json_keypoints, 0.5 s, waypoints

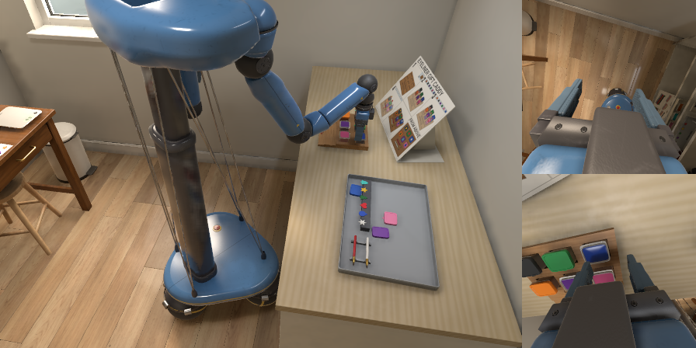R 556 -302 917, 1 0 -100, -78 -62 -1, 64. L 245 497 962, 14 25 -96, 70 -71 -8, 94. Base. Camera -569 -1019 1840, 48 57 -67, 76 -65 -1
{"right": {"points": [554.2, -301.8, 1036.8, 588.9, -275.4, 917.3, 522.9, -327.9, 916.3]}, "left": {"points": [227.7, 467.6, 1077.0, 284.8, 456.9, 957.5, 205.0, 537.8, 966.5]}, "base": [0.0, 0.0, 0.000]}

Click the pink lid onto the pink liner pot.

{"right": {"points": [437.7, -460.4, 1035.9, 478.3, -440.1, 917.1, 411.2, -491.0, 915.3]}, "left": {"points": [227.7, 467.3, 1077.1, 284.7, 456.6, 957.6, 204.9, 537.6, 966.7]}, "base": [-0.1, -0.1, 0.000]}
